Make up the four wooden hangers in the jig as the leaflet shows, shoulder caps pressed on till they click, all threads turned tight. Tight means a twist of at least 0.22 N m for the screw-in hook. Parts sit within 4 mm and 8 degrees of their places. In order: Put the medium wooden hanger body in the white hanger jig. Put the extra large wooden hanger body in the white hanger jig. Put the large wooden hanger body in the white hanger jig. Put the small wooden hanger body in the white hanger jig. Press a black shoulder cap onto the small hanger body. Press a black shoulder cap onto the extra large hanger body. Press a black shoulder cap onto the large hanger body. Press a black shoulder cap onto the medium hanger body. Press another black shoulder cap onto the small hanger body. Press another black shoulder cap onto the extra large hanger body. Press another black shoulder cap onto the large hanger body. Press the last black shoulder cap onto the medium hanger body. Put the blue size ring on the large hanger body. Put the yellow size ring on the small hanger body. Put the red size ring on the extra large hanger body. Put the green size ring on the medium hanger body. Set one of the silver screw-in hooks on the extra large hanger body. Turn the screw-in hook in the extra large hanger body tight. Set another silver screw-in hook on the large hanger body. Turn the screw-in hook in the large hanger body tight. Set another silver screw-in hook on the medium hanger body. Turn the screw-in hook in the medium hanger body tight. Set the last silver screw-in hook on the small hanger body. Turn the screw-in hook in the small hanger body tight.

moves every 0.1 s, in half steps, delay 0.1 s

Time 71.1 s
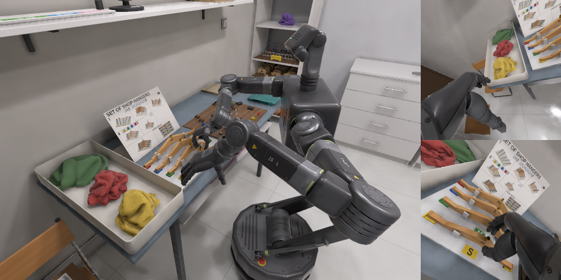C534 R483671485498600501414498550035t515522625i524572626m507572626r490541564l478539558e521613550 L489627380500600500598500483096t515512623i521394624m504394625r487393622l472396602e570595324

R516464565500462500500e554464592
R520492581500462500500e571484599
R519508584500462500500e584496600
R524520583499462498500e591502590
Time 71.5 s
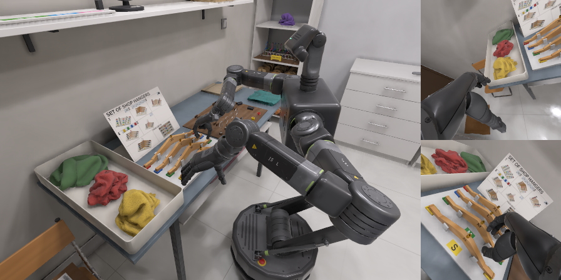C534 R485663497498600500403498526036t515521625i524572626m507572626r490541565l479539559e532606567 L489627380500600500598500483096t515512623i521394624m504394625r487393622l472396602e570595324

R527520581499464498500e597502581
R531520580500464500500e606502575
R537520579500462500500e606498563
R542520575500462500500
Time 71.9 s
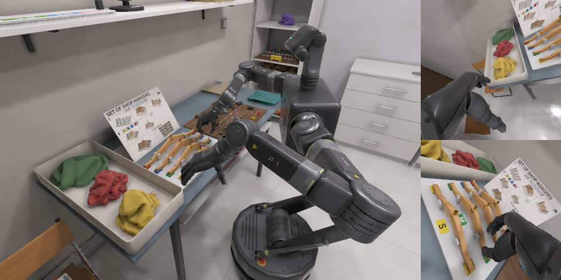C534 R490667514499600500400499499036t515521625i524572626m507572626r490541565l479539559e552607584 L489627380500600500598500483096t515512623i521394624m504394625r487393622l472396602e571595324

R544520571500462500500
R551522570502462499500
R556522563502462499500
R561522557499462498500
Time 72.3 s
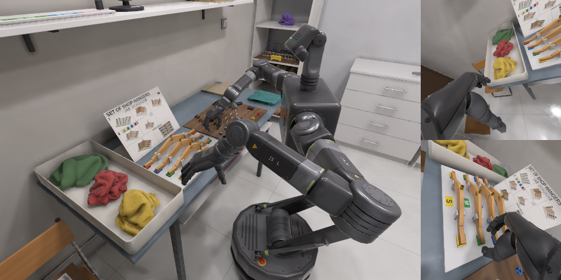C534 R500672529499600500404499472036t515521625i524572626m507572626r490541565l479539559e574606594 L489627380500600500598500483096t515512623i521394624m504394625r487393622l472396602e570595324

R565522555499462498500
R569522550502462499500
R571520543502462499500
R574520541502462499500
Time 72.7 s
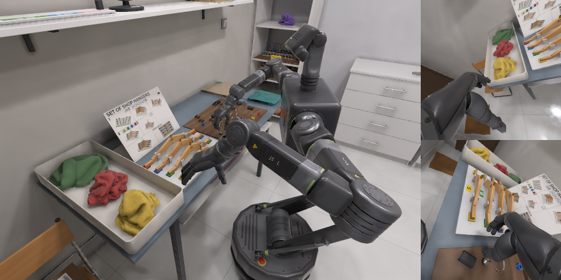C534 R513676540499600500415499447036t515521625i524572626m507572626r490541565l479539559e595606597 L489627380500600500598500483096t515512623i521394624m504394625r487393622l472396602e570595324

R572520538500464500500
R572520533500464500500
R567518529502466499500
R555514523502472499500
